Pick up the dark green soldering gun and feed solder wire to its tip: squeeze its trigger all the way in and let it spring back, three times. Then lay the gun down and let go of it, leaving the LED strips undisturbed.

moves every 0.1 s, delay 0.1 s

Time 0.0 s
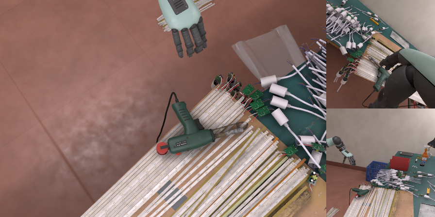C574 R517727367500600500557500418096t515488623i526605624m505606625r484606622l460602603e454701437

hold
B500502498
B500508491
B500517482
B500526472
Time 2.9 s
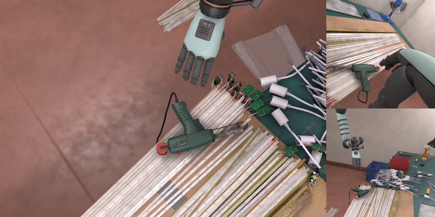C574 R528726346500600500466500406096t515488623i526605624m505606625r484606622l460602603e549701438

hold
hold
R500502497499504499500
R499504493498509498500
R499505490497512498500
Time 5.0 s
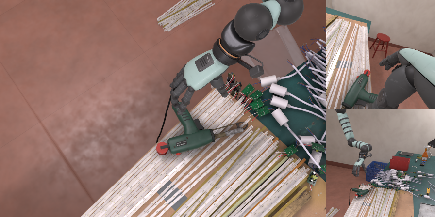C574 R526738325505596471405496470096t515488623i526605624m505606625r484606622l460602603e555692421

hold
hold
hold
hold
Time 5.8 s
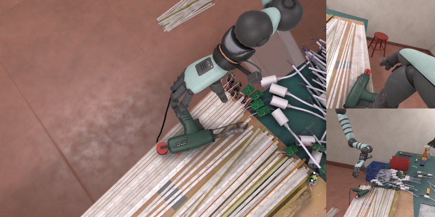C574 R526743323505595469403497475096t515488623i526605624m505606625r484606622l460602603e555694420

R500523500e500520500
R500520501e500520500
R500519500e500519499
R500519500e500518499
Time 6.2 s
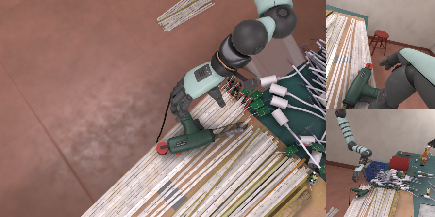C574 R525753323505595469403497475096t515488623i526605624m505606625r484606622l460602603e555703420

R500513500e501517498
R500505500e501511497
hold
hold
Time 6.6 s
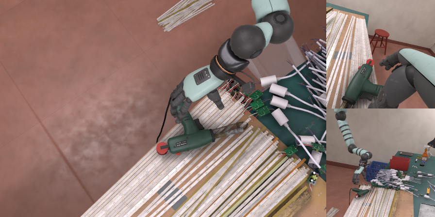C574 R526757323505595469403497475096t515488623i526605624m505606625r484606622l460602603e555710420

hold
hold
R495507495504500502500t500502501i500498501m500498500r500498500l500499501
R491514490507500503500t500505501i499495501m500494500r500495500l501496502
R491518486509500503500t500508501i499492501m500491500r501492500l501494503
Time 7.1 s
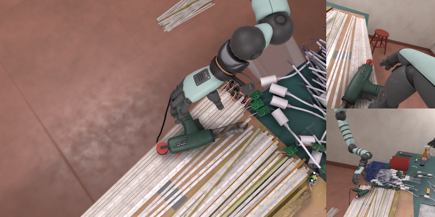C574 R525759323504596472403496475096t515488623i526605625m505606625r484606622l460602603e556709418

R492524489512499504500t500510501i499491500m500490500r501490500l501493503
R495525492509499503500t500506500m500495500r501490500l501494503
R497525497504500501500t500505500i500496500m500495500r500495500l501495502
R498524501i500499500m500499500r500497500
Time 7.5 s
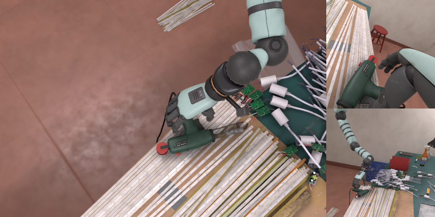C574 R521768318499599486404496474081t515499625i525594625m505595625r485594622l462594607e555699406

R499519500t500511501i500493501m500496500
R500513499t500502500i500498500m500498500
R501510500t500506500i500497500m500498500
R501506501t500497499i500502499l500498501
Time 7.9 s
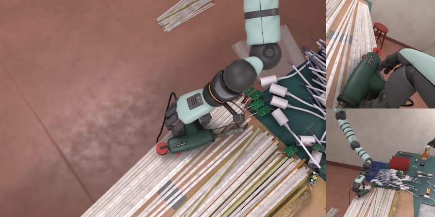C574 R521777318499599487404496474071t515505625i524590626m505592625r485591622l463591608e555697404

R500502500i500501500m500499500l500499500
Ri500501500
hold
Rl499503499
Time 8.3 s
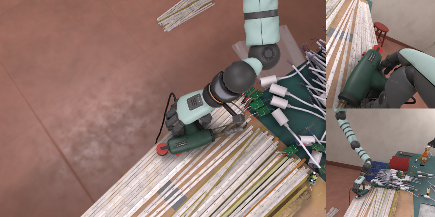C574 R521779318499599487404496474072t515504624i525591625m505591625r485591622l463589609e555696403

Rt500502500l500501500
Rt500506500i500496500m500496500r500496500l501497500
Rt500507500m500495500r500495500
Rt500506500i500496500m500495500r500495500l501497500
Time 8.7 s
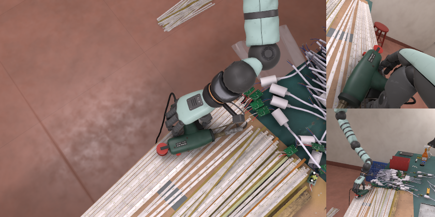C574 R521779318499599487404496474070t515505624i524590626m505590625r485590622l464587610e555696403

Rt500501500i500496500m500495500r500495500l500502500
Ri500495500m500495500r500495500
Ri500495500m500495500r500499500
Ri500495500m500495500r500501500l500501500
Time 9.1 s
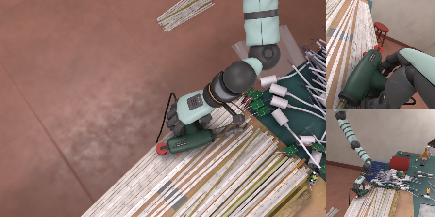C574 R521779318499599487404496474062t515508624i524585626m505584625r486585622l464586610e555697403

Ri500495500m500501500
Rt500505501i500499500m500499500r500499500l500501500
Rt500510500i500498499r500499500
Rt500513500i500497500m500497500
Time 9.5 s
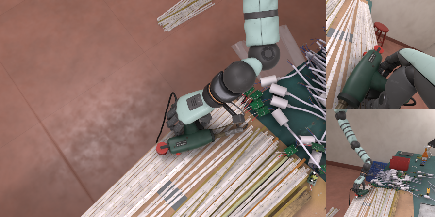C574 R521779318499599487404496474060t515506624i524581626m505582626r486585622l463588610e555696403

Rt501511500i500496500r500499500
Ri500494500m500496499
Rr500498500
Rm500496499
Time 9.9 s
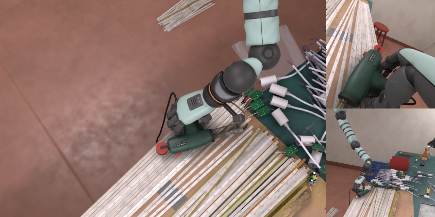C574 R521779318499599487404496474057t515510625i524582626m505582626r486584622l463588609e555697403

hold
hold
R500493501499500500500t501511499r500498500
R500487501498500499500t501513499i500494499m500496499
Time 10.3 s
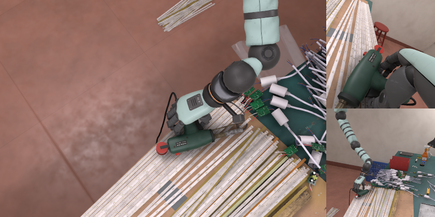C574 R521779318499599487404496474057t515509625i524581626m505582625r486584622l463588609e555697403

R499486502494500497500
R498486502490501496500t501513499i499492499m500495500r500498500
R497489506486501494500
R498489505484501492500
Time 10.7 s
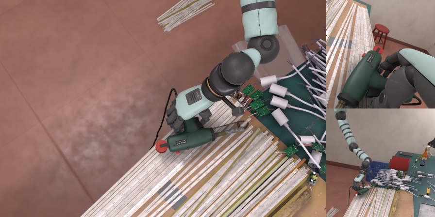C574 R520773319503598478403497475055t515511625i524581625m505581625r486582622l463588609e553705412

R497489507483502492500
R498488505482502492500
R498489505483501492500
R498490506483501492500
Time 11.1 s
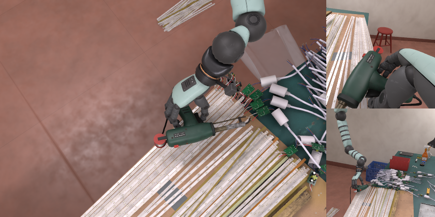C574 R520768321513588454403502477054t515511624i524580625m505580625r486581622l463588609e549716430

R498491506482501492500
R498492507483501492500
R498491506483501492500
R498491506483502492500
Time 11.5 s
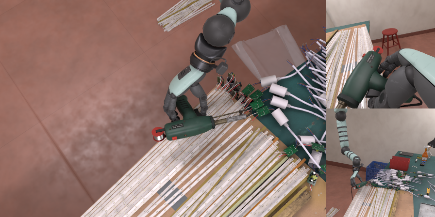C574 R519764323521571433403507477054t515511624i524580625m505580625r486581622l463588609e546721445

R497493507483502492500
R498493507482501492500
R498492506483501492500
R498492506483501492500
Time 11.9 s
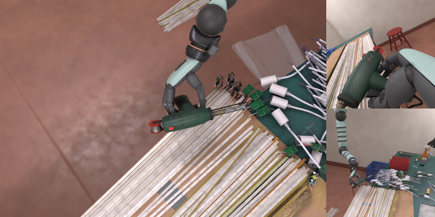C574 R519759325527548416404513477054t514511624i524580625m505580625r486581622l463588609e545724455

R497492506483502492500
R498494507483502492500t503513499r500498500
R498493506483501492500
R498493506483501492500
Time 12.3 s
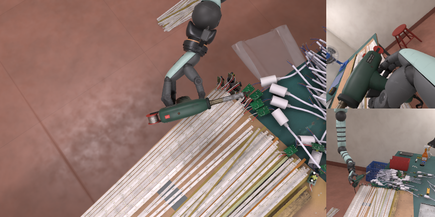C574 R518755327529521407405518475054t515511624i524580625m505580625r486581622l463588609e545725461

R498492505483502492500
R499492505483501492500
R499492505483501492500
R498493505483502492500
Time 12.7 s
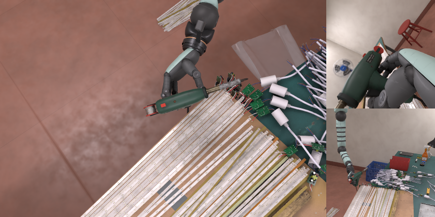C574 R518751330528493404407522471054t515511624i524580625m505580625r486581622l463588609e545725463

R499492504483501492500
R500491503483501492500
R499492503483502492500r500498500
R499492503483502492500
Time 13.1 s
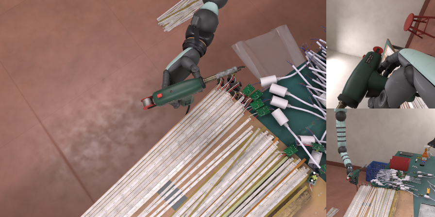C574 R517747333523465409409525467054t515511624i524580625m505579625r486580622l463588609e545724459

R499492502485501493500
R500493502488501494500r500498499
R501495501493500496500
R501497499497500499500
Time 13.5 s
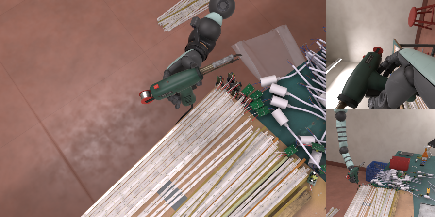C574 R516743334517444419411526463053t515511624i524580625m505579625r486578622l463588609e546723450

hold
R500499499
hold
hold
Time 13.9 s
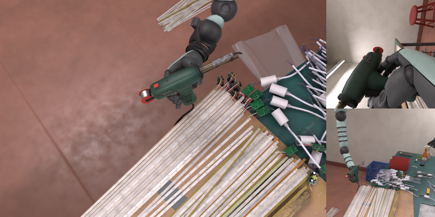C574 R516742334517442420411526462053t516511624i524580625m505579625r487577621l463588609e546722448

hold
hold
Rt500516498i499491499l500499500
Rt501526496i499486499m500495499r500498500
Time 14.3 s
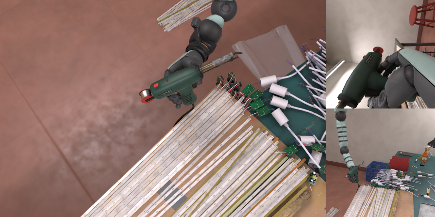C574 R516742335517442420411526463053t516511624i524580625m505579625r487577621l463588609e546722448

Rt502528494i499484498m500494498r500497500l500499500
Rt502530493i499482497m500491498r500497500
Ri499481496m500491498r500497500
Rm500491499r500497500l499500500
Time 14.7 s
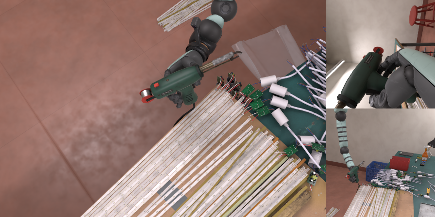C574 R516742335517442420411526463046t515516624i523578625m505577625r487575621l464586610e546722448

Ri499482497l499501500
Rt502528493r500497500l499501500
hold
Rt503525495i499486498m500493499l499501500
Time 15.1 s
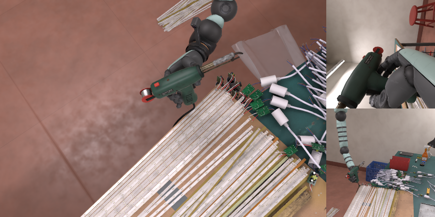C574 R516742335517442420411526463046t514516624i523578625m505576625r487574621l464586610e546722448

Rt503518497i499490499m500495499r500498500l499501500
Rt502513498i500492499m500496499r500499500l499501500
Rt502509499i500493499m500497499l499500500
Rt501507499i500494499m500498499l499500500
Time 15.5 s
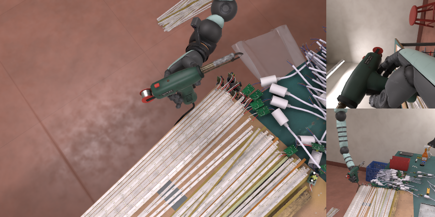C574 R516742334516442420411526463046t515516624i523578626m505576625r487573622l463588610e546722448

Rt501507500i500495500m500498500r500501500
Rt501508500m500498500
Rt501508500i500496500m500498500r500501500
Rt501508500m500498500r500501500
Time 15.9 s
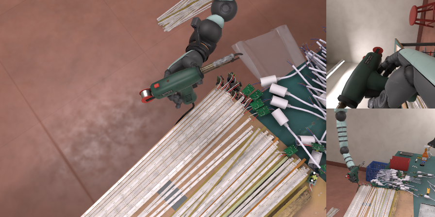C574 R516742335516442420411526463053t515510624i523579626m505578625r487574622l463588609e546722448

Rt501508500m500499500r500499500
Rt500507500r500499500
hold
hold
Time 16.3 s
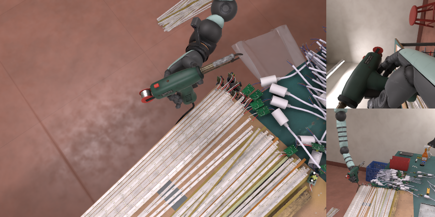C574 R516742335516442420411526463055t515509625i523580626m505578626r487575622l463588609e546722448

hold
Ri500496500
hold
hold
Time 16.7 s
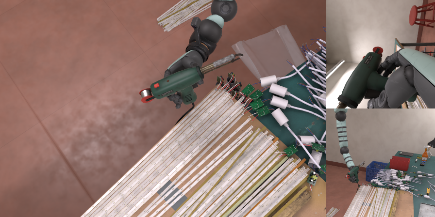C574 R516742335516442420411526463055t515508625i523579626m505578626r487575622l463588609e546722448

hold
R500500500t500504500i500498500m500499500
Rt500501500i500499500m500499500
Rt500501500i500501500m500501500r500501500
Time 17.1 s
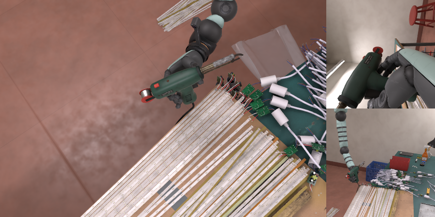C574 R516742335516442420411526463056t515508625i523580626m505578626r487575622l463588609e546722448

Rt500501500i500500499m500500499r500501500
Rt500502500i500499500m500499500r500501500
Rt501501500i500499500m500499500r499506500
Rm500499500r500502500
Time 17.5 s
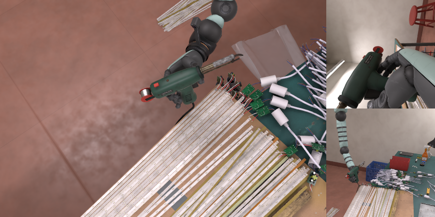C574 R516742335516442420411526463058t514506625i524580625m505579625r487575622l463588609e546722448

Rr500497500
Rt500502500
R500499499
hold
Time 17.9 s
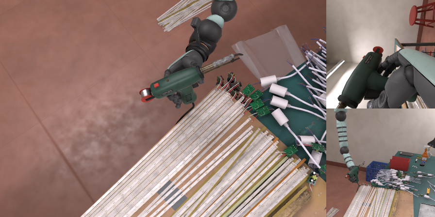C574 R516742335516442420411526463058t515506625i523580626m505578626r487576622l463588609e546722448

hold
R500499499
hold
hold
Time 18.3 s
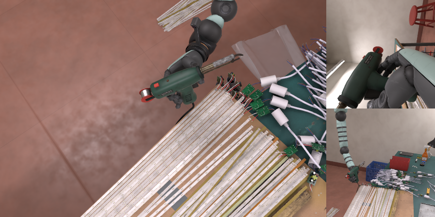C574 R516742334516442420411526463058t515506624i523580626m505578626r487574622l463588609e546722448

hold
hold
hold
hold
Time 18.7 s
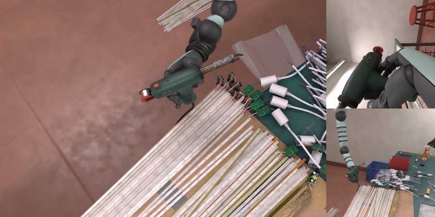C574 R516742334516442420411526463058t515506624i523580626m505578626r487574622l463588609e546722448

hold
hold
hold
Rt500503500
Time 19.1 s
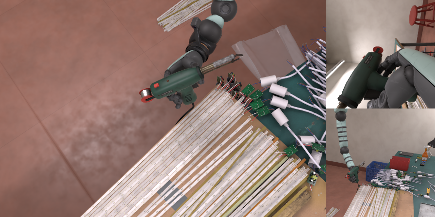C574 R516742334516442420411526463058t515506624i523580626m505578626r487574622l463588609e546722448

Rt500511499i500495499m500497499
Rt501521499i499490499m500495499
Rt502531496i499485498m500492498l500498500
Rt502528496i499485498m500492498l500498501
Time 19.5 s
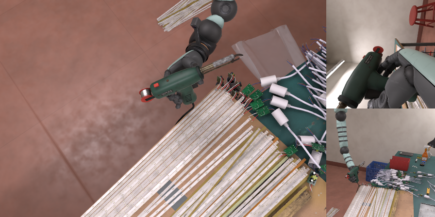C574 R516742334516442420411526463054t514509624i523579625m505578625r487574622l463588609e546722448

Rt503527495i499481497m500488498r500498500l500498501
Ri498479496m500487497r501494500l500497501
Rt504525494r501494500l500497501
Rt504526494m500490498l499499500
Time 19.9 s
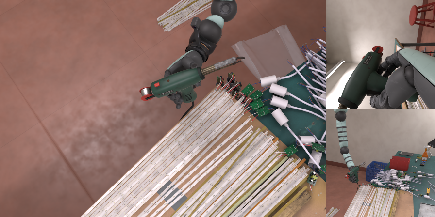C574 R516742334516442420411526463044t513516624i523577625m505574625r487573622l464587610e546722448

Rt504527494l499501500
Rt504528494i499483497m500492498l498501500
Rl498502499
Rl498500500
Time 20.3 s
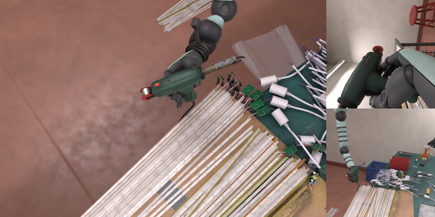C574 R516742334517442420411526463044t514515624i523575625m505572625r487568622l464585610e546722448

Rt504527494i499482496l498500500
Rl498501500
Rl498500500
Rt504524495i499485497m500493498l498502499
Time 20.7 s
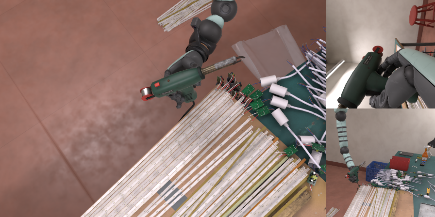C574 R516742334517442420411526463044t514515624i523576625m505572625r487568622l464586610e546722448

Rt503516497i499489498m500495498l498502499
Rt503511499i499491499m500497499l498502499
Rt503508499i500493499m500498499l497503499
Rt502508500i500494500l497503499
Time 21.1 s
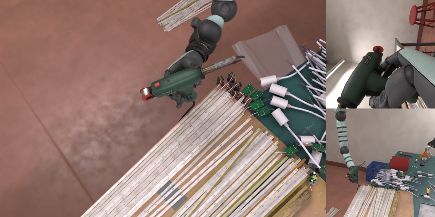C574 R516742334516442420411526463046t514513624i523576625m505572625r487568622l464586610e546722448

Rt501508500i500495500m500499500l498503499
Rt501507500l498501499
Rm500499500l499501500
Rt501507499i500495499l499501500
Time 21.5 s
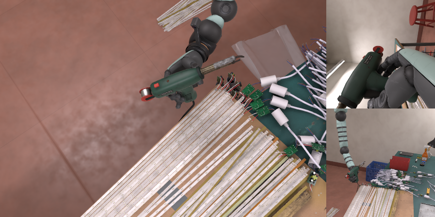C574 R516742334516442420411526463052t515509625i523577626m505574626r487568622l464587610e546722448

Rl499501499
Rt501507500l499500500
Rl499501500
Ri500496500
Rl499500500
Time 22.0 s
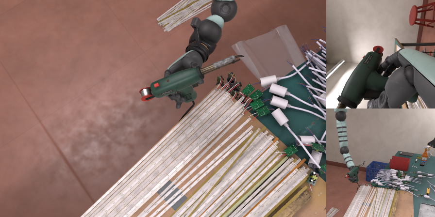C574 R516742334516442420411526463054t515507624i523577625m505574626r487568622l463588609e546722448

Rr500499500
Rt500507500
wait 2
Rt501514499i500493499m500497499
Rt502524497i499488498m500495498r500498499l500499500
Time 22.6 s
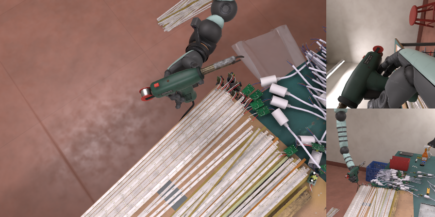C574 R516742334516442420411526463054t514507624i523578626m505574626r487568622l463588609e546722448

Rt503534494i499483497m500492497r500497499l500498500
Rt503533494i499482497m500491498r500496499l499498501
Rt504528495i498480496m500491498l499497501
Ri498479496m500491498r500497499l499496501
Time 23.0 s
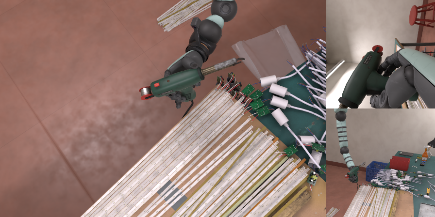C574 R516742334516442420411526463043t513517624i523577625m505572625r488566621l464587609e546722448

Rt504527494r500498500l499497501
Rr500499500l498499500
Rr500501500l498500500
Rt504528494m500495498l498500500
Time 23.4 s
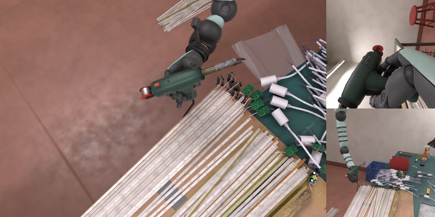C574 R516742334516442420411526463042t514515624i523575626m505569625r488564621l464586610e546722448

Rl497502499
Rr500498500l497501499
Rt503525495i499484497m500496499r500499500l498502499
Rt503518497i499488498m500498499l497503499
